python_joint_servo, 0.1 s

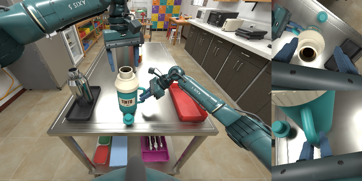R joints 54 25 -48 78 -92 75 -52, 540 -34 977, 2 71 -70, 100 -2 0, 14. L joints 108 15 -85 72 -71 104 -99, 489 41 1189, -6 -5 -100, -35 94 -2, 80. Torso joints 446. Base. Head 0 40. Camera 114 0 1383, 76 0 -65, 0 -100 0
right.servo_j([0.944, 0.429, -0.842, 1.363, -1.608, 1.312, -0.915])
right.gripper.move(0.014)
left.servo_j([1.887, 0.264, -1.483, 1.256, -1.242, 1.811, -1.729])
left.gripper.move(0.080)
torso.move(0.446)
base.move(0.000, 0.000, 0.000)
head.move(0.000, 0.701)

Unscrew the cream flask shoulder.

right.servo_j([0.945, 0.430, -0.841, 1.364, -1.609, 1.312, -0.912])
right.gripper.move(0.007)
left.servo_j([1.886, 0.203, -1.491, 1.122, -1.318, 1.828, -2.124])
head.move(-0.001, 0.699)
